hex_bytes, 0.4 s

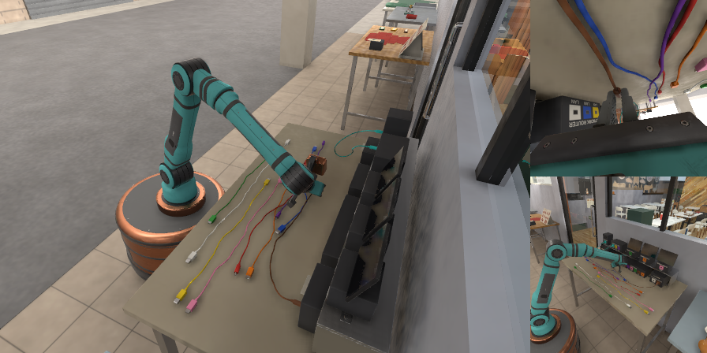R 198 747 931, 39 68 62, -84 -1 54, 11. Camera 783, 1 60 80, 100 -1 0

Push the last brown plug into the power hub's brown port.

7D67B24F5AB67FBA71FFE
